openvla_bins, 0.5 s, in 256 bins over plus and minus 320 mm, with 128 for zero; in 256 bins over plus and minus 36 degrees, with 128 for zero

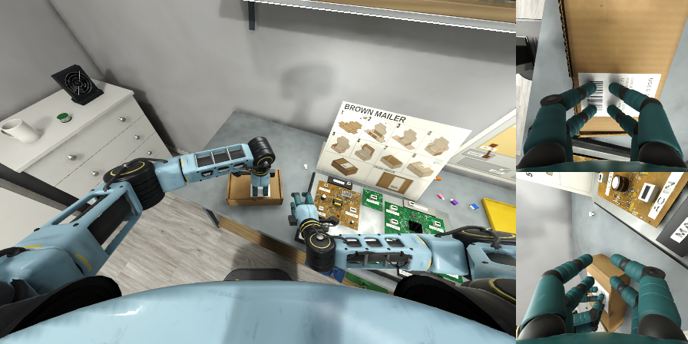R 144 101 609, -1 -39 92, 1 92 39, 23, tips 19 -20 131, 19 19 131, -19 19 131, -19 -19 132. L 8 60 670, 0 52 86, -2 -86 52, 15, tips 18 16 130, 19 -15 130, -19 -15 130, -19 15 130. Base. Head 0 56. Camera 667, 0 -56 -83

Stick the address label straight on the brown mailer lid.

131 127 129 128 128 128 160 128 122 128 128 134 128 128 133 128 128 122 128 105 117 106 119 128 128 158 128 136 128 128 119 128 128 120 128 128 136 128 128 128 128 128 128
